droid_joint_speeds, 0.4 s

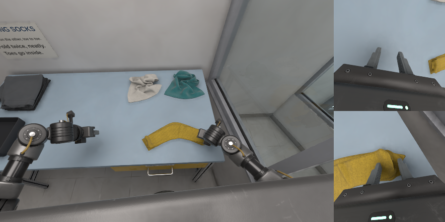R joints 3 23 -30 94 -12 -70 73, 457 -262 821, 37 -11 -92, -44 -90 -7, 44. L joints 11 35 -14 100 -66 -53 87, 497 334 920, 42 -9 -90, -3 -100 9, 44. Torso joints 940. Base. Head -6 56. Camera 121 -7 1624, 55 -6 -83, -10 -99 0

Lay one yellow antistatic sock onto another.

[0.02, 0.00, -0.02, -0.04, 0.02, 0.03, 0.00, 0.68, 0.00, 0.00, 0.00, 0.00, 0.00, 0.00, 0.00, 0.60, 0.000, 0.000, 0.000, 0.000, 0.00, 0.00]
